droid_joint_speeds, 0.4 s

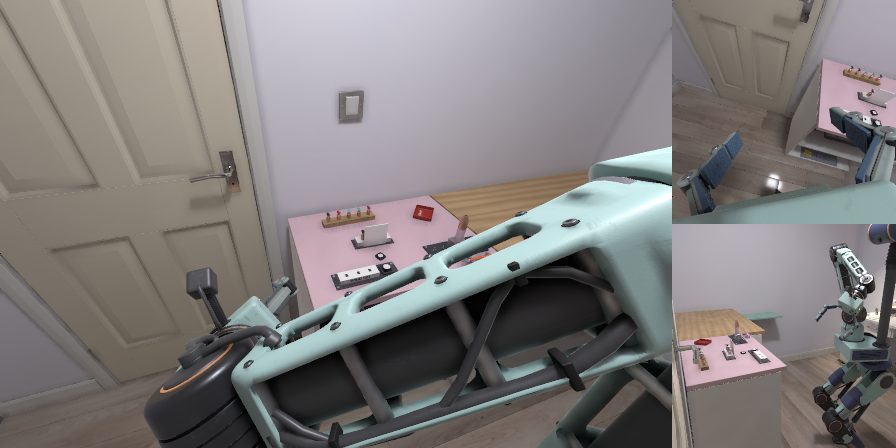R joints -120 -26 -33 144 -74 59 -103, 267 302 209, 69 32 -65, 65 -67 36, 138. Torso joints 230. Base. Camera 8 140 584, 82 5 -57, 6 -100 0

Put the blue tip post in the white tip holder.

[-0.36, -0.17, -0.36, -0.03, -0.10, 0.19, 0.10, 0.29, 0.001, 0.000, 0.000, 0.000]
